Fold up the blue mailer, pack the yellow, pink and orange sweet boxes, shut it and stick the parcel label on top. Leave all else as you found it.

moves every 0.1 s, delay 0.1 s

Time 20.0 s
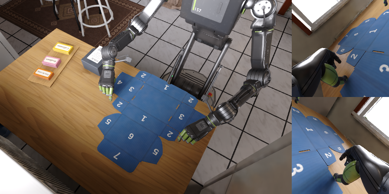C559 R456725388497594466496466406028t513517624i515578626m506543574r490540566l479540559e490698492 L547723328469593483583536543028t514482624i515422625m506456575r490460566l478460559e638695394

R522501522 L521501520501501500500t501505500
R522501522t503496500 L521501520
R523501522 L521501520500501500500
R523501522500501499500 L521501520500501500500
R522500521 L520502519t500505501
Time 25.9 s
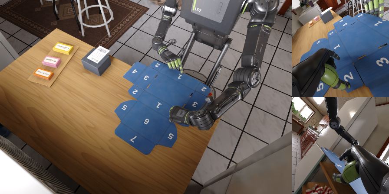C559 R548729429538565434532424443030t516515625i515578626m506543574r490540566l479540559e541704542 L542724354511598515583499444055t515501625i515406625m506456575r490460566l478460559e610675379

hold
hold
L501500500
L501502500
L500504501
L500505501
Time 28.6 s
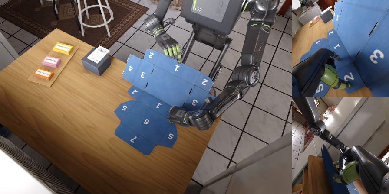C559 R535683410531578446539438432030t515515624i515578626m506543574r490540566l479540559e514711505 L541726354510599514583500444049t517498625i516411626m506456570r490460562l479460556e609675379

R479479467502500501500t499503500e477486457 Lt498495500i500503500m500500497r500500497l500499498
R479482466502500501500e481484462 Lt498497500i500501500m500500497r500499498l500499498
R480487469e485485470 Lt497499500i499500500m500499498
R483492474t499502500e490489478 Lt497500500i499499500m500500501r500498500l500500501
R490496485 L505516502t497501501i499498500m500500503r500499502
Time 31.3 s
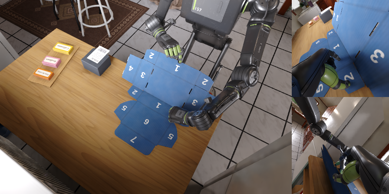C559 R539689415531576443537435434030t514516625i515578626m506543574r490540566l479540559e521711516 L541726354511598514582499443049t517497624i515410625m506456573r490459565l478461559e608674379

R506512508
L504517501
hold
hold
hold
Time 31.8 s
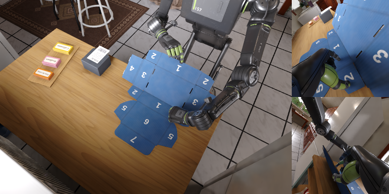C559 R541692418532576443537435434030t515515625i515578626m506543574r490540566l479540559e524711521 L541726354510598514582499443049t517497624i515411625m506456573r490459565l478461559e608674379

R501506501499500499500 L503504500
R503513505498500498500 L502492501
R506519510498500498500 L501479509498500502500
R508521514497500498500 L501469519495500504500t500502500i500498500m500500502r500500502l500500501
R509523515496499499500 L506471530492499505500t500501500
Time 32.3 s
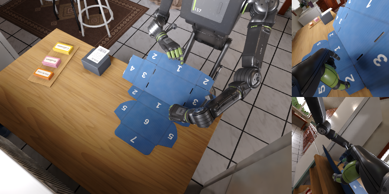C559 R542699420534573441536432436030t515515625i515578626m506543574r490540566l479540559e527709528 L541721356510599512582499443053t515499624i515407625m506456573r490459565l478461559e611675379

R507523513497500499500 L508476538491499506500
R506525511498500498500e512493519 L509486544493500505500
R506527510497500498500 L507497547497500503500
R505528508497500499500 L505506542499500502500
R503529507497500499500 L503510532
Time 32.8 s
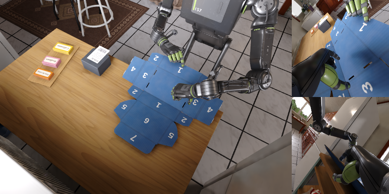C559 R546712426536569437534427440030t515515625i515578626m506543574r490540566l479540559e533705541 L545713377502600501583499444054t515500624i515406625m506456575r490459566l478461560e628684383

R502529505498500499500 L502514524
R501527503498500499500 L501518519499500500500
R501523502 L500520514497500502500
R501517502499500499500 L500520509494500504500
R501509501 L500513504495500504500
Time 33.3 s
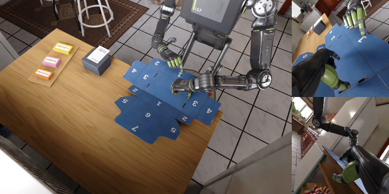C559 R547726429538566435532425443030t515515625i515578626m506543574r490540566l479540559e537704543 L545722388499600497583499444054t515500624i515406625m506456575r490459566l478461560e633690388

R500503501 L500505501
L500500500499500500500
hold
hold
hold
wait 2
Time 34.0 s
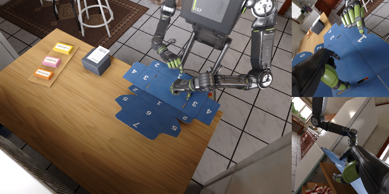C559 R547728429538565435532424443030t515515625i515578626m506543574r490540566l479540559e538704543 L545725389497600493583499444054t515500624i515406625m506456575r490459566l478461560e636692390

R500499501
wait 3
L500502500
L500504500
L500506501
L500507501
L500509500
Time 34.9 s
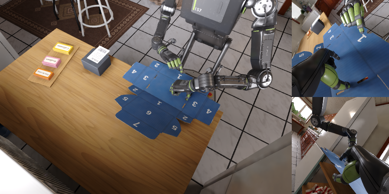C559 R548728429538565435532424443030t515515625i515578626m506543574r490540566l479540559e538704543 L545726389497600493583499444054t515500624i515406625m506456575r490459566l478461560e636692391

R500500500t499501500 L501511500
L501512500i501499500
Lt501499501
hold
Lt501498501
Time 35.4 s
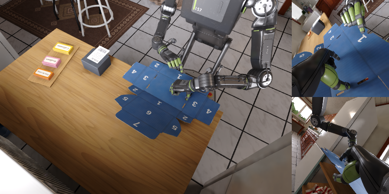C559 R548728430538565434532424443030t515516625i515578626m506543574r490540566l479540559e538704543 L545726389495600493583500444055t515502624i514407625m506456575r490459566l478461560e636693391

Li501497501
R490499501 L502513499
R478498504501501501500 L502515499t501498500
R473489506503502502500 Lt501498500i502496499
R475476506506501504500
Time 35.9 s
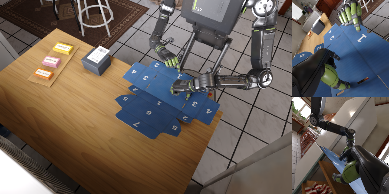C559 R541726432536567435532426441030t517515625i515578626m506543574r490540566l479540559e534703545 L545726389495600493583500444054t515501624i514407626m506456575r490459566l478461560e636693391

R480468498509500506500e466494504
R485465487512500507500e461501489
R487469476513500507500t497504499e461509471 L504516500
R485477469514500508500t496504499e464513455 L504516500i503500500
R483487468515501508500t495505499e470512448 Lt500498501
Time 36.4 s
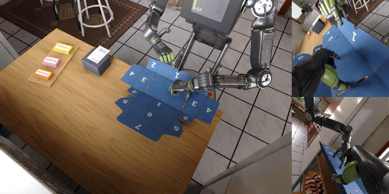C559 R533713426528581449539442429032t518513625i515578626m506543574r490540566l479540559e519703540 L544726389496600492583499445055t515500624i514404625m506456575r490459566l478461560e635693391

R483496469514501508500e475509449 Li503501500
R485503473512500507500t494504500
R488506477509500506500t493503500 Li503501501
R492506485505500504500 Lt499498500i503502501
R496503492t493500500 Li504502501
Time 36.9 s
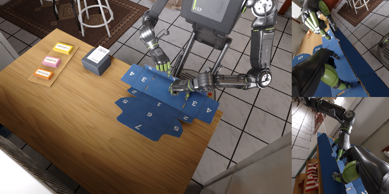C559 R525713414517593468544463418027t517518624i515578626m506543574r490540566l479540559e507707515 L544726389496600492584499445056t516501625i514404625m506456575r490459566l478461560e635693391

Rt493499500
R499501498500500500500t492499499 Li504503501
R499501499t492499499
R499499509499500500500t493498499
R500495524497500499500 Li504504502
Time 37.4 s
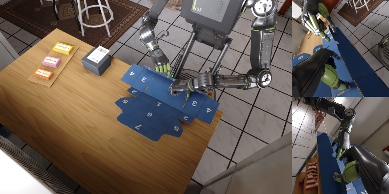C559 R525713414517593468544463418028t514518624i515578626m506543574r490540566l479540559e507707515 L544726389496600492584499445056t516501624i515404625m506456575r490459566l478461560e635693391

R496498538 Lt498497501
R490504546500499500500t497499500e502483554
R487508543502499501500t499499500 Li504504501
R486510534t501499501 Lt498497500i504504501
R490508520502500501500t504500501
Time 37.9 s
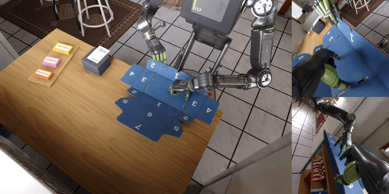C559 R521714435517593467544462419030t510516624i515578626m506543574r490540566l479540559e507700537 L544726389496600492584499445056t516501625i515405626m506456575r490459566l478461560e635693391

Rt505500501 Li504504501
hold
R500500498 Lt497496500
Li504505500
R493506496501498500500 Lt497495500
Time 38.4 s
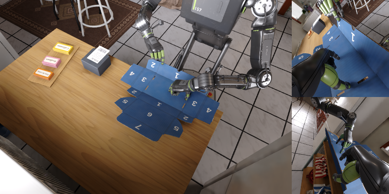C559 R519715439517593468544464418030t515515625i515578626m506543574r490540566l479540559e507697543 L544726389495600492584500445056t516501624i515405626m506456575r490459566l478461560e635693391

R485513493501496499500
R479506485500496499500 Lt498495501
R479491475500498500500 Li503506502
R489482467
R502481463 Lt498494501
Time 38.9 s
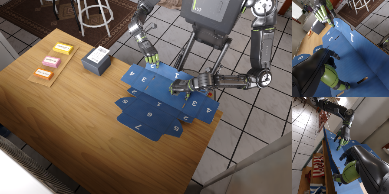C559 R511716431519593469548464420031t516515625i515578626m506543574r490540566l479540559e500697536 L544726389495600492584500445056t515502624i516406625m506456575r490459566l478461560e635693391

R517485466t499502499e498513460
R530491472t499504499e509515467
R536499482 Lt498493501i502505501
R534506493t501505499
R528511500
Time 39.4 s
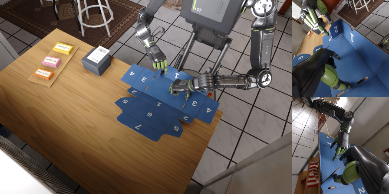C559 R523711417519593469548464420031t514515624i515578626m506543574r490540566l479540559e500703518 L544726389496600493584500445055t515501624i516406626m506456575r490459566l478461560e635693391

R523512503
R514509503
R506504501t502501501 Li501506501
Rt502500501 Lt499493500
hold
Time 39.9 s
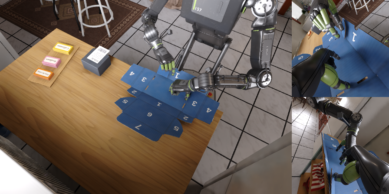C559 R532715419519593469548464420027t515518624i515578626m506543574r490540566l479540559e506706521 L544726389496600493583500445055t515501624i515405625m506456575r490459566l478461560e635693391

Rt501499501
Rt501499500
R499501498t501498500
R498501497 Lt499492501i501507501
Rt501498500
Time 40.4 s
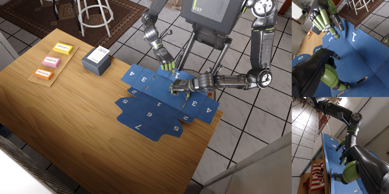C559 R532715419519593469548464420028t516517624i515578626m506543574r490540566l479540559e506706520 L544726389495600493583500445055t514501624i515405625m506456575r490459566l478461560e635693391

R499501498 Lt500492501
Rt500498500
hold
hold
R486493496 Lt500492502i502508501
R471486495
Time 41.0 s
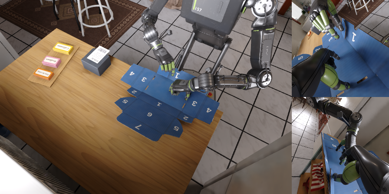C559 R532716419519593469548464420029t516516624i515578626m506543574r490540566l479540559e506706520 L544726389495600493583500445055t514501624i515405625m506456575r490459566l478461560e635693391

R459487502e477488502 Lt501491502
R454492511500499499500t499500500e479485514
R450493510497498498500e481485514 Lt500491501
R449493501494497497500e483488504
R449495489494495496500e483492487 Lt500491500
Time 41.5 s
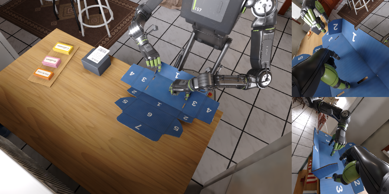C559 R510710421521592468549462421030t515515624i515578626m506543574r490540566l479540559e495700523 L544726389496600492583499445055t515501625i515406625m506456575r490459566l478461560e635693391

R450499479494493495500
R453506472494491495500
R458514467495490496500 Lt501490501
R463519463496492497500 Lt501490501
R468522461497494498500
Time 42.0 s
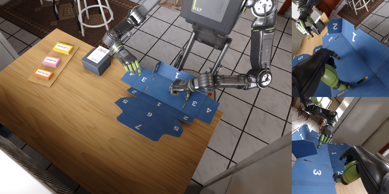C559 R485711411534586461555449434030t515515624i515578626m506543574r490540566l479540559e487696506 L544726389495600493583500445056t515501624i515406625m506456575r490459566l478461560e635693391

R475523461498495498500 Li501508501
R484520464498496499500
R501510475 Lt501489501
R515497487500501500500
R524483499499504498500 Lt500489501
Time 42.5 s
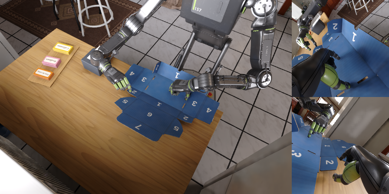C559 R476721392541582461559443442030t515515624i515578626m506543574r490540566l479540559e484689480 L544726389496600493583500444056t515501624i516405625m506456575r490459566l478461560e635693391

R528473504497507497500 Li500509501
R536474501496509496500t503506500 L504515499
R538479495496511497500t503505500 L504515499
R539489485498511498500t503505500 Lt500489501
R537498477500508499500 Lt500488501
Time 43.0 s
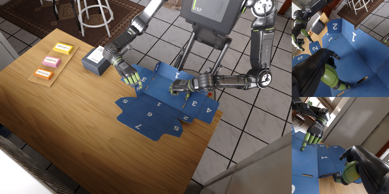C559 R494709390537578450547438437030t514515624i515578626m506543574r490540566l479540559e494700492 L544726389496600493583499444055t515501624i515405625m506456575r490459566l478461560e635693391

R530508473502504501500
R521516474503502502500 Lt501488501
R514519479 Li501510501
R509518484501500501500
R504511491
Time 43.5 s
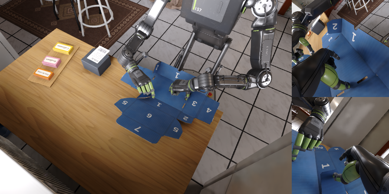C559 R506715378533580451544441433028t516518624i515578626m506543574r490540566l479540559e500702485 L544726389496600493583499444055t515501624i515405625m506456575r490459566l478461560e635693391

Rt500499500
R499500499
Lt501488501i501511502
R499499500t499498500
R496491507
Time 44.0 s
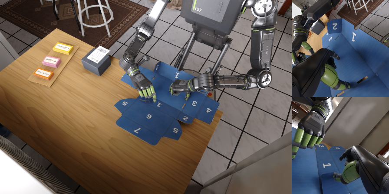C559 R507717377533581451545441433028t516518624i515578626m506543574r490540566l479540559e500702484 L544726389496600493583499444055t515501624i515405625m506456575r490459566l478461560e635693391

R490483516500501499500t498498500
R481481524 Lt501488501
R475483527501500500500
R470488526502499501500
R472493524503497503500 L503514499i501512501
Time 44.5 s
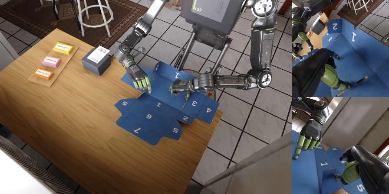C559 R500709386532581451544441432030t515516624i515578626m506543574r490540566l479540559e495701492 L544726389496600493583500444055t515501624i515405626m506456575r490459566l478461560e635693391

R486489522506494506500t501500500 L503505499
R501482522509492508500 L502494500
R509478522510491509500 L501483500
R510478523510492509500 L500474501t500504500i500499500
R509481521508493508500 L500472502t499510499i499491499
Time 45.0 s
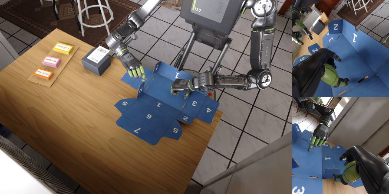C559 R494700400526590466559457431030t515516624i515578626m506543574r490540566l479540559e482692498 L544722389497600493583499444038t516489625i516417627m506456575r490459566l478461560e634691389

R507485516506494506500 L500477501t499510499i499491499
R505492508 L500486500i500494499
R502497502501499501500
hold
Li500499500
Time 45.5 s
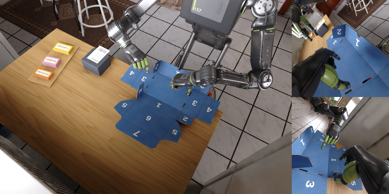C559 R496696406521594474566467432030t515516624i515578626m506543574r490540566l479540559e479689498 L544714389497600493583499444054t515500624i515407625m506456575r490459566l478461560e633689387

hold
hold
R502498501
R503498502
R502498502
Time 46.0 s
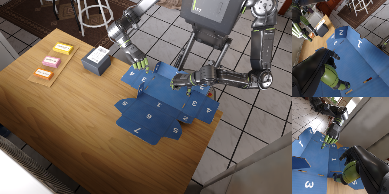C559 R496696406521594475566467432030t515516624i515578626m506543574r490540566l479540559e479689498 L544714389497600493583499444054t515500624i515406625m506456575r490459566l478461560e633689387

hold
hold
R503499500500499501500 L501497501t500498500i500501500
R511500498502497504500 L501489501t500488500i500512500
R520501496504495507500 L502481499500499501500t500488500
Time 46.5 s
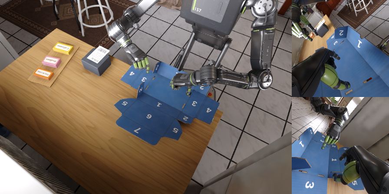C559 R497695406521595475567468433030t515516624i515578626m506543574r490540566l479540559e479689498 L544713389497600493583499444052t515499624i515407625m506456575r490459566l478461560e633689387

R528501495506492510500 L509478495502497502500t500488500i500511500
R532501495506491512500 L516479492504494503500t500496500i500503500r500500499
R534501494506491513500 L522482489505491505500t501485498i501515498m500500497r500500498l501499498
R534504494507491512500 L526485487506489506500t500498500i500504500m500500499r500501500l501500500
R530512495506492510500 L528487486506489506500t501484497i501517497m500500498r500500498l500500499
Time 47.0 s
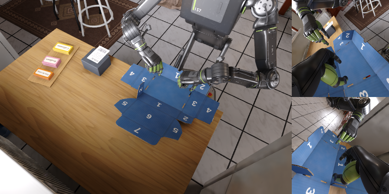C559 R512697404504599488581490442030t515516624i515578626m506543574r490540566l479540559e479687487 L551703385491600498588507454024t515480624i516426625m506456573r490459565l479461559e639686385

R523522496504493508500 L529490488506489506500t500505501i499495501m500500502r500500501l500500501
R512530499502496505500 L531495495506489507500
R504534501 L533501502505489508500
R500536502500500500500 L536507509503489509500i500497500
R499536501 L536510513502490509500e554495541
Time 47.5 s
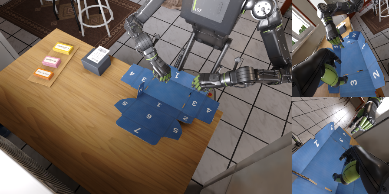C559 R519711402494600493586502449030t515516624i515578626m506543574r490540566l479540559e483689482 L567700382477597505594523474029t515484625i515423626m506456575r490460566l479461559e662685393

R500532501 L531510512502492508500
R500527501 L523508509502494505500
R500516500 L512505505501497502500
hold
L499500502500500500500
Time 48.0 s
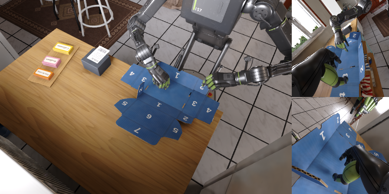C559 R520725403494600493586502449030t515516624i515578626m506543574r490540566l479540559e486693486 L579704387466594504593534486030t515484625i515422626m506456575r490460566l479461560e683682410

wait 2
L500499501
hold
R499499502
R498499502 L499499502
hold
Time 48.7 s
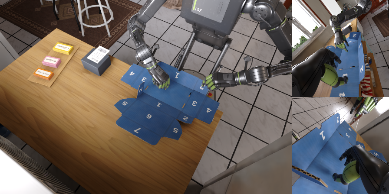C559 R519725403494600493586502449030t515516624i515578626m506543574r490540566l479540559e486693486 L579704387466594505593534486030t515484625i515422626m506456575r490460566l479461560e683682410

hold
hold
R500501501
R500503501
R500505501
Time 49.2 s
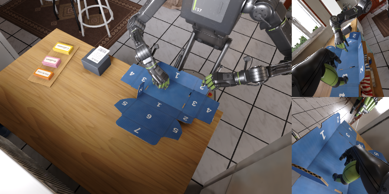C559 R519726403494600493586502449030t515516624i515578626m506543574r490540566l479540559e486693486 L578704387466594505593534486030t515484625i515422626m506456575r490460566l479461560e683682410

R500506501
R500507501
R500509501
R499511501
Rt500501500i500502500
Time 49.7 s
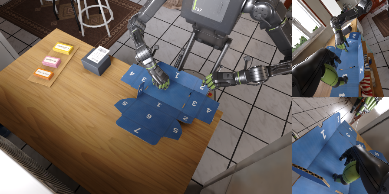C559 R519727403495600492586501449030t515515624i515576625m506543574r490540566l479540559e487694487 L579704387466594504593534486030t515484625i515422626m506456575r490460566l479461560e683682410

hold
Ri500503500
hold
R499511501t499502501 L503502506500499501500
R499513501i500503501 L510506517500497502500
R499514502 L514514524500495502500
Rt499503500i500504501 L511525525501494501500
